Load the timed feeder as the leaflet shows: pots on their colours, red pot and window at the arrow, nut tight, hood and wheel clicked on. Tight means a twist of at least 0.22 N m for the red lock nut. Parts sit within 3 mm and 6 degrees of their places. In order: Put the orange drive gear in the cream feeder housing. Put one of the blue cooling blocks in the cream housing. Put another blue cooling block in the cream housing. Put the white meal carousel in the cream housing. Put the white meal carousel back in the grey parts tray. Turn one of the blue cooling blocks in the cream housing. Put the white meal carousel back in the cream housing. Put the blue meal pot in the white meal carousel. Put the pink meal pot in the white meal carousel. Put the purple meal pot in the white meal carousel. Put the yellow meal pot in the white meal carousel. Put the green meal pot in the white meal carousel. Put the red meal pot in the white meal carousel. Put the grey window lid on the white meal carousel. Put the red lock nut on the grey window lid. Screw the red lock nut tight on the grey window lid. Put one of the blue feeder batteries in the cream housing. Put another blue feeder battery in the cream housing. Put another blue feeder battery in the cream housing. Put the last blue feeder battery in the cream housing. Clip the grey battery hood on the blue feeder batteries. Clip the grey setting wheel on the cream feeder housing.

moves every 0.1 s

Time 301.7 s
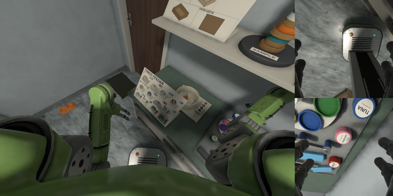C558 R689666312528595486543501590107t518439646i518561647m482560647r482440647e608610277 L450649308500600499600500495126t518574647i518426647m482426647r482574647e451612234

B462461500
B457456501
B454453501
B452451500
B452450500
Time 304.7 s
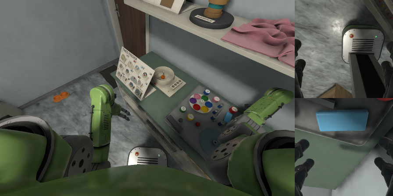C557 R688668313528595486543500590107t518439646i518561647m482560647r482440647e606610280 L449651309499600500600501495126t518574647i518426647m482426647r482574647e450613236

R499519498e501521500 L499519499e500521501
R499514499e501520500 L499514499e500517501
Re501512501 L499507499
hold
hold
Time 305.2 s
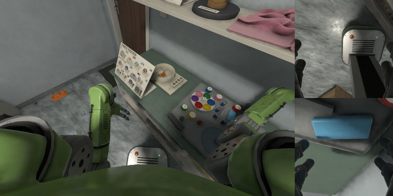C557 R688666313528595486543500590107t518439646i518561647m482560647r482440647e606610280 L449648309499600500600501495126t518574647i518426647m482426647r482574647e449612236

hold
hold
R500506498
R500512497
R500515497
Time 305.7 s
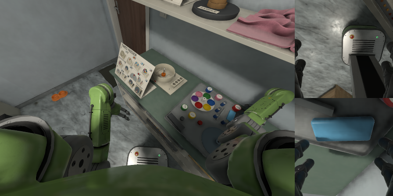C557 R688669313528595486543501590107t518439646i518561647m482560647r482440647e606610280 L449649309499600500600501495126t518574647i518426647m482426647r482574647e450612236

R500513498
R499510499
R498507499
hold
hold
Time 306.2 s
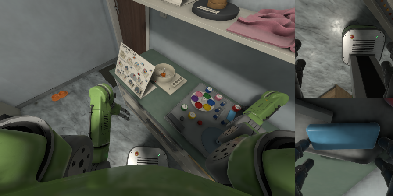C557 R688674313528595486543501590107t518439646i518561647m482560647r482440647e606610280 L449649309499600500600501495126t518574647i518426647m482426647r482574647e450612236

hold
R499499499t500504500i500498500m500498500r500502500
R499500499t500509500i500492500m500492500r500508500
Rt500512500i500488500m500488500r500512500
Rt500505501i500499500m500499500r500501500
Rt500508501i500484501m500487501r500513501
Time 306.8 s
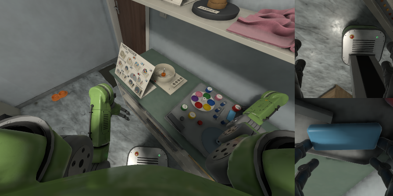C557 R688674313528595486543500590097t518445647i518558646m482553647r482447647e606610280 L449649309499600500600501495126t518574647i518426647m482426647r482574647e450612236

Rt500520500i500465499m500470498r500530498
R499497499t500530498i500452494m500458493r500542493
R499491499i500454494m500469494r500531494
R497482500501498500500t500534496i500455492m500485495r500515495
R489473505500493500500t500527498i500466496m500507502r500493502
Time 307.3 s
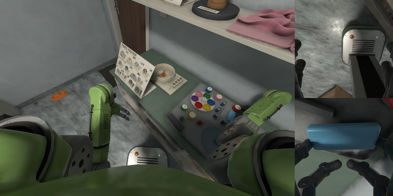C557 R688670313528595487541500591093t518446646i518555647m482511641r482489641e605611279 L449649309499600500600501495126t518574647i518426647m482426647r482574647e449612236

R478470511500486500500t500521499i500473498m500517504r500483504
R466475520500477500500t500516500i500476499m500520505r500480505
R456482525500470500500t500513500i500479500m500516503r500484503
R451487529499467500500t500511500i500481500m500512501r500488501
R450489530499465500500t500509500i500483500m500509500r500491500
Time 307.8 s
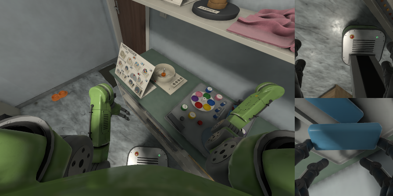C557 R669659325532595501496500600095t518447646i518557646m482536647r482464647e593622278 L449649309499600500600501495126t518574647i518426647m482426647r482574647e450612236

R451491530500464501500i500485501m500507500r500493500
R451492530500464501500t500509501i500486501m500505500r500495500 L499500499
R451493530500464501500t500508501i500487501m500504500r500496500
R450495530500463500500m500503500r500497500
R451496529500463501500
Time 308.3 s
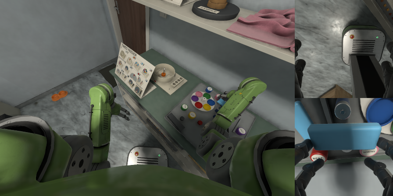C557 R643656341525595520437501577096t518446646i518557646m482543647r482457647e582629278 L449649309499600500600501495126t518574647i518426647m482426647r482574647e450612236

R452495529500464501500t500508500i500488501m500502500r500498500
R452495529500464501500
R452495530500464500500
R452495529500464500500t500510500i500485501m500498500r500502500
R453495529501464501500t500511501i500483501m500496500r500504500
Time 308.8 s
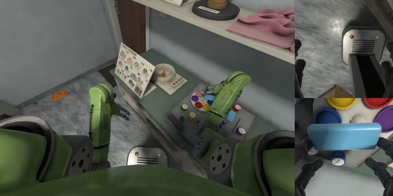C557 R619654357508595530403501524095t518446646i518557646m482543647r482457647e575629281 L449649309499600500600501495126t518574647i518426647m482426647r482574647e450612236

R453495529501464501500m500495500r500505500
R453495530500464501500m500497500r500503500
R453494530500464500500t500510500i500485501m500501500r500499500
R454494529500465500500t500509500i500486501
R457495527501467500500i500487501m500503500r500497500
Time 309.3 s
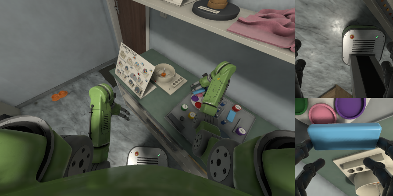C557 R594652372489595528408500461095t518446646i518557646m482541647r482459647e572624290 L449649309499600500600501495126t518574647i518426647m482426647r482574647e450612236

R461496524501471501500t500508500r500497500
R468496519500476501500i500488501m500502500
R475496515500482500500m500502500
R486497508501490500500r500499500
R494499502501496500500
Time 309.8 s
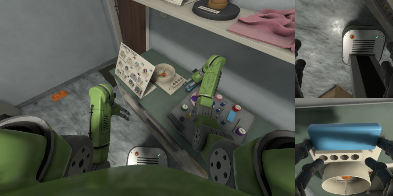C557 R582651380480595523425500433095t518446646i518557646m482544647r482456647e569618298 L449649309499600500600501495126t518574647i518426647m482426647r482574647e450612236

Rt500509501i500486501m500499500r500501500
Rt500510501i500485501m500497500r500503500
Rt500511501i500484501m500496500r500504500
Rt500511500
Rt500510500i500485501m500499500r500501500 B502502500
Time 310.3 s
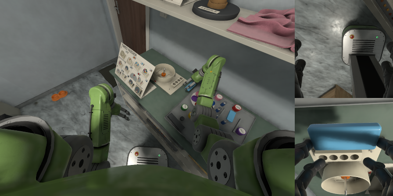C557 R581651380479595523426500433095t518446646i518557646m482540647r482460647e569618298 L449649309499600500600501495126t518574647i518426647m482426647r482574647e450612236

Rt500509500i500486501m500502500r500498500 B509509500
Ri500487501r500497500 B518519500
Rt500508500m500503500 B528529500
Ri500488501r500498500 B535536500
R496500503m500502500r500498500 B541542500
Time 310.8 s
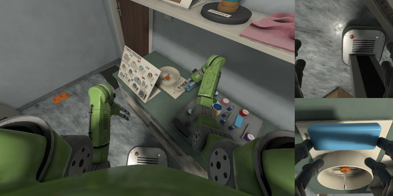C557 R581651381479595523426500433096t518446646i518557646m482543647r482457647e570618297 L449649309499600500600501495126t518574647i518426647m482426647r482574647e451612235

B545546500
B546547500
Rt500510501i500486501m500498500r500502500 B544546500
Rt500511501i500484501m500496500r500504500 B540542500
Ri500483501 B535536500
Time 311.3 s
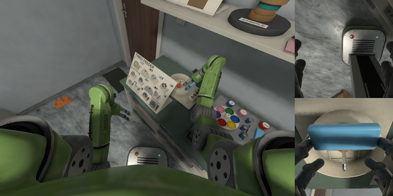C558 R582651380480595523426500433095t518446646i518557646m482542647r482458647e572618295 L450649308500600499600500495126t518574647i518426647m482426647r482574647e452612233

Rt500511500i500484501 B527527500
Rt500510500i500485501m500501500r500499500 B518518500
R503498497500500501500t500509500i500487501m500502500r500498500 B508508500
Rt500508500m500503500r500497500
Ri500488501
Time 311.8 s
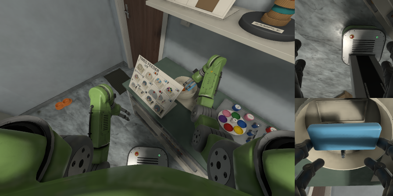C558 R582651380479595523426500433095t518446646i518557646m482542647r482457647e570618297 L450649308499600500600500495126t518574647i518426647m482426647r482574647e450612235

Rm500502500r500498500
hold
hold
R498500501t500509501i500486501m500499500r500501500
Rt500510501i500485501m500498500r500502500
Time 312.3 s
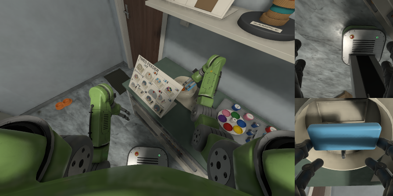C557 R582651380479595523426500433095t518446646i518557646m482543647r482457647e570618298 L450649309499600500600501495126t518574647i518426647m482426647r482574647e450612236

Rm500497500r500503500
Rt500511500i500484501
Rt500510500i500485501m500499500
R499503500499500499500i500486501m500501500r500499500
R500511500497500498500t500509500m500502500
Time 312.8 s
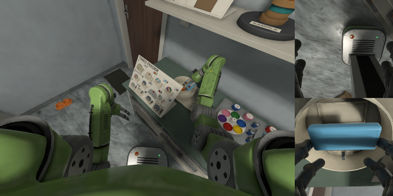C557 R582652381480595522426500433095t518446646i518557646m482542647r482458647e569618298 L449649309499600500600501495126t518574647i518426647m482426647r482574647e450612236

R501518499496500498500t500508500i500487501r500498500
R501520499496499498500i500488501m500502500r500498500
R500521499496499497500r500498500
R500521499496500497500
R500520500497500498500i500487501
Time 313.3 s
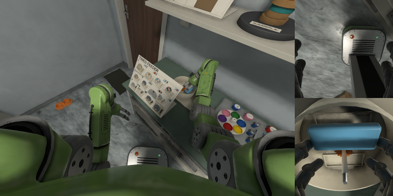C557 R582664380483598514426497433095t518446646i518557646m482543647r482456647e568618300 L449649309499600500600501495126t518574647i518426647m482426647r482574647e450612236

R500520499498500499500t500510501i500486501m500498500r500502500
R499518499499500499500i500484501m500497500r500503500
R499513499t500511501r500504500
R500507500r500502500
R500503501t500510500i500485501m500501500r500499500
